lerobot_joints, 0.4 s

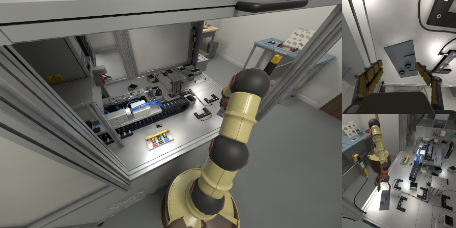R joints 50 27 15 93 -33 26 -121, 444 -588 67, 7 -45 -89, 99 15 0, 101. Torso joints 170. Base. Camera 45 152 800, 59 -29 -75, -44 -90 0
{"j1.pos": 49.6, "j2.pos": 27.3, "j3.pos": 14.9, "j4.pos": 92.5, "j5.pos": -33.3, "j6.pos": 25.7, "j7.pos": -120.8, "grip.pos": 76, "t1.pos": 170.5, "forward.pos": 0.0, "left.pos": 0.0, "turn_left.pos": 0.0}

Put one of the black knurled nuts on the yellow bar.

{"j1.pos": 49.2, "j2.pos": 34.3, "j3.pos": 11.6, "j4.pos": 83.9, "j5.pos": -28.9, "j6.pos": 29.8, "j7.pos": -125.4, "grip.pos": 76, "t1.pos": 170.5, "forward.pos": -0.1, "left.pos": 0.0, "turn_left.pos": 0.0}
